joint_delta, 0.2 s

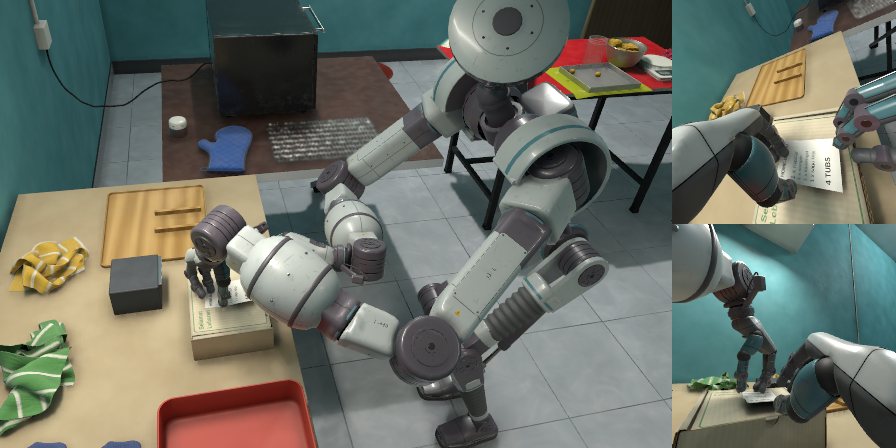R joints 75 16 -78 115 -46 -100 103, 698 107 106, 85 9 -53, 50 -48 72, 14, tips 22 41 153, 30 75 155, 6 75 154. L joints 93 36 -52 89 74 -82 -17, 811 140 95, -8 13 -99, -51 85 16, 41, tips 21 -28 153, 29 -88 155, 5 -90 155. Torso joints 362. Base. Camera 803 1108 1047, -21 -76 -62, -97 22 5

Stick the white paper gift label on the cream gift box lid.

R493530519552513501440500t500500500i500500500m500500500 L505500496504496491507504t500500500i500491500m500501500 B500500500
